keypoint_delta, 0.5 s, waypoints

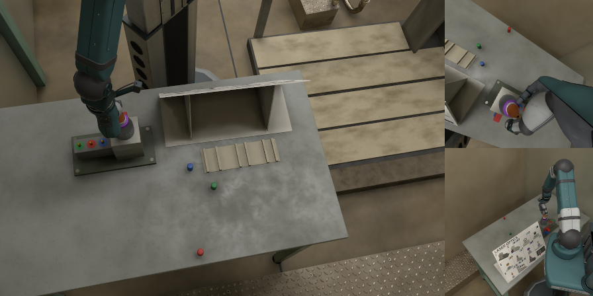R -194 1053 489, 4 80 60, -5 60 -80, 25, tips 15 19 124, 15 75 125, 6 43 74. Base. Camera 1296, 7 93 36, 100 -8 0

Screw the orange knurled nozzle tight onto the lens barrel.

R573499539336503409396498448t500500500i500500500m500500500 B500500500
